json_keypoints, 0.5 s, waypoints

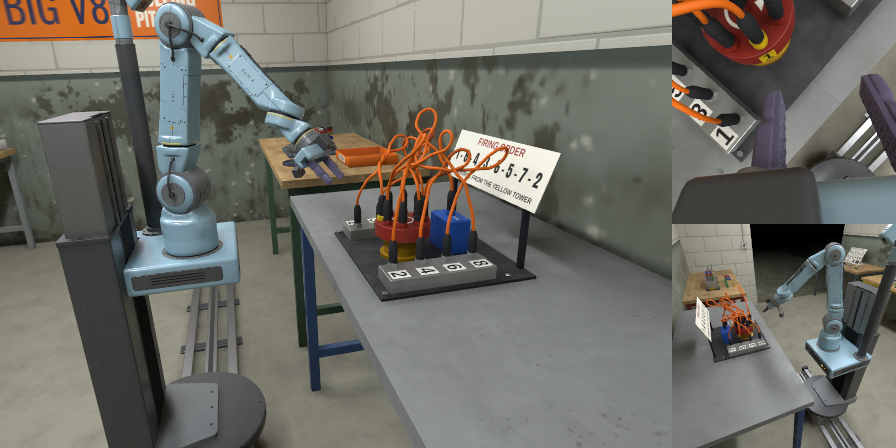R 436 -232 1057, 55 -48 -69, -65 -76 1, 49. Base. Camera 196 -1250 1297, 21 92 -33, 97 -23 -3
{"arm": {"points": [370.3, -175.0, 1139.8, 458.8, -205.6, 1057.1, 413.9, -258.7, 1057.9]}, "base": [0.0, 0.0, 0.000]}

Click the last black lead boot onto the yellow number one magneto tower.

{"done": true}
